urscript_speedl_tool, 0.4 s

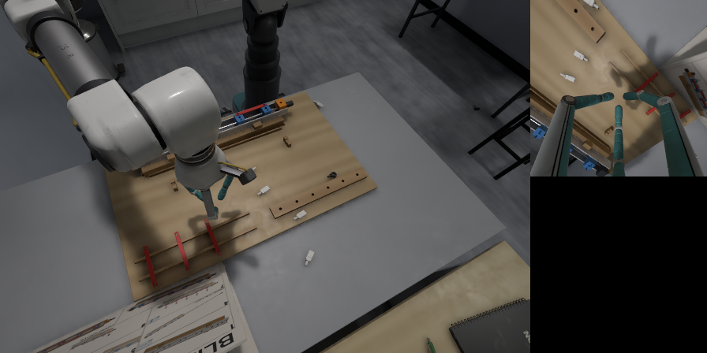R -95 525 230, -1 100 3, -75 2 -66, 20, tips 0 -17 199, 14 8 200, -14 8 200. Base. Camera 607, 3 87 49, 100 -3 0

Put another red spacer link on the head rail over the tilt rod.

speedl(in_tool([0.055, 0.065, 0.006, 0.00, 0.04, 0.38]), a=5)
rq_move(224)
set_thumb([0.000, 0.000, 0.000])
set_index([0.000, 0.000, 0.000])
set_middle([0.000, 0.000, 0.000])
set_base([0.000, 0.000, 0.000])
